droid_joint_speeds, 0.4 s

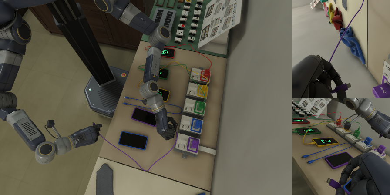R joints 34 70 -83 53 125 -78 -65, 525 -96 130, -30 28 -91, 18 95 24, 1, tips 18 35 107, 20 57 107, 7 46 62, -10 43 55, -22 42 51. L joints 38 59 -78 74 3 -41 -13, 722 241 170, 65 60 -46, -67 74 1, 0, tips 18 -36 105, 19 -56 107, 7 -46 63, -11 -44 55, -22 -42 50. Torso joints 579. Base. Camera 779 92 920, -34 12 -93, 43 90 -4

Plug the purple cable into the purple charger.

[-0.48, -0.06, 0.01, -0.45, 0.07, 0.19, -0.15, 1.00, 0.001, 0.002, 0.000, 0.000, 0.000, 0.000, 0.000, 0.000, 0.000, 0.000, 0.000, 0.000, 0.000, 0.000, 0.000, -0.36, 0.01, 0.27, -1.05, -0.69, 0.69, 0.34, 1.00, 0.000, 0.000, 0.000, 0.000, 0.000, 0.000, 0.000, 0.000, 0.000, 0.000, 0.000, 0.000, 0.000, 0.000, 0.000, 0.000, 0.000, 0.000, 0.000]
